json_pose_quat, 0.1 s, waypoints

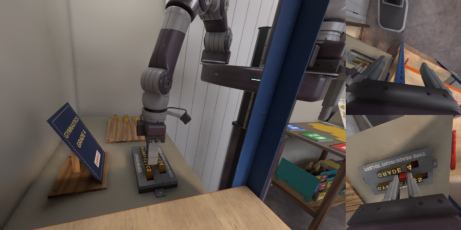R 457 -36 900, -1 -1 -100, 38 93 -1, 23. L 269 209 1111, 0 0 -100, 0 100 0, 94. Base. Camera 672 307 1166, -60 -74 -30, -79 60 11
{"right": {"position": [0.457, -0.036, 0.900], "rotation": [0.004, -0.193, -0.981, 0.005], "gripper": 0.023}, "left": {"position": [0.269, 0.209, 1.111], "rotation": [0.002, 0.000, 1.000, 0.000], "gripper": 0.094}, "base": [0.000, 0.000, 0.000]}

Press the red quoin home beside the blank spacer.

{"right": {"position": [0.456, -0.036, 0.899], "rotation": [0.006, -0.193, -0.981, 0.001], "gripper": 0.009}, "left": {"rotation": [-0.001, 0.000, 1.000, 0.000]}}
